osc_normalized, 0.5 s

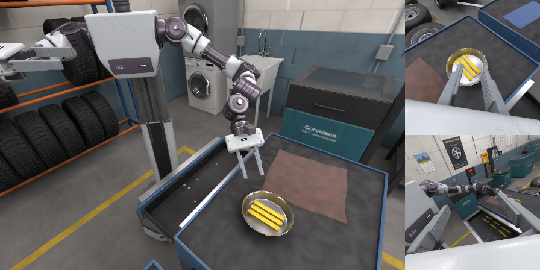R 472 -66 670, -23 97 -9, 97 22 -6, 104. L 625 417 336, 76 12 -63, -6 -97 -25, 37. Camera 998 252 768, -82 4 -58, 8 100 -4

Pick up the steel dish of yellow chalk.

[0.000, -0.004, 0.000, 0.000, 0.000, 0.000, -1.00, 0.211, -0.184, -0.232, 0.105, -0.012, -0.113, 0.34]
